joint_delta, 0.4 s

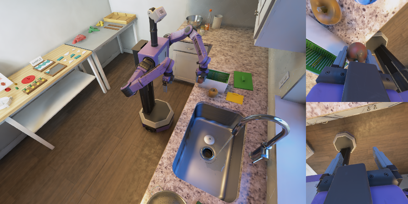R joints 158 89 55 131 -5 -150 108, 323 -335 1160, 0 0 -100, 0 -100 0, 94. L joints 125 -4 51 72 -17 -82 17, 522 -48 1053, 1 0 -100, -87 -50 0, 56. Torso joints 790. Base. Camera 635 -1089 1945, -34 55 -76, 89 45 -7

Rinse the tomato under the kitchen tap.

R499500499502496503498500 L647581548574610366554495 T501
